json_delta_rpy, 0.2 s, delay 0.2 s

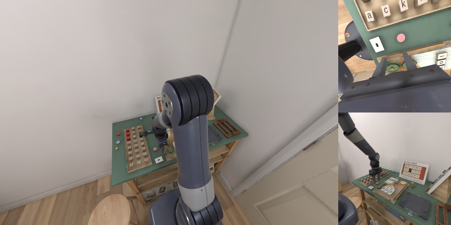R 416 30 69, 0 0 -100, 100 4 0, 46. Base. Camera 20 124 702, 71 -27 -65, -35 -94 0

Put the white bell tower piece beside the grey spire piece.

{"arm": {"position": {"x": -13.3, "y": 8.4, "z": -19.6}}}
